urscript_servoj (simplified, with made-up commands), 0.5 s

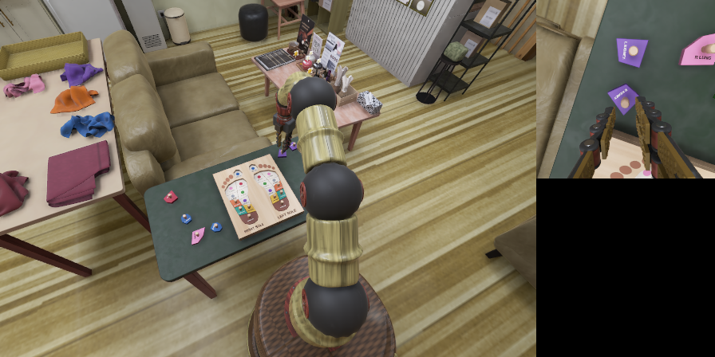R joints 25 49 22 61 0 49 -135, 696 -310 77, -1 1 -100, -94 -33 1, 28. Torso joints 287. Base. Camera 44 150 967, 48 -28 -83, -50 -87 0
servoj([0.4373, 0.8467, 0.3831, 1.0613, 0.0060, 0.8547, -2.3484])
rq_move(202)
set_torso([0.287])
set_base([0.000, 0.000, 0.0000])

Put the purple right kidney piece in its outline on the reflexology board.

servoj([0.4406, 0.8624, 0.3820, 1.0480, 0.0012, 0.8453, -2.3486])
set_base([0.000, 0.000, -0.0001])
